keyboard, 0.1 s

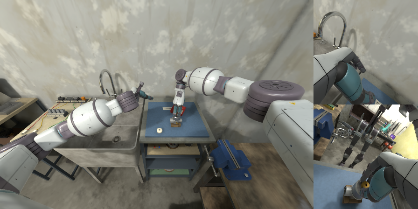R 149 512 549, -2 100 -1, -38 -1 -92, 20, tips 22 38 154, 34 76 155, 10 81 155. L -70 402 605, 60 57 56, 68 0 -73, 44, tips 22 -14 153, 22 -101 154, 8 -54 93. Camera 654, 0 62 78, 100 0 0

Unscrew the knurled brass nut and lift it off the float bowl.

R> q10 x18 thumb 0 5 -2 index 0 -2 -1 middle 0 -2 -1
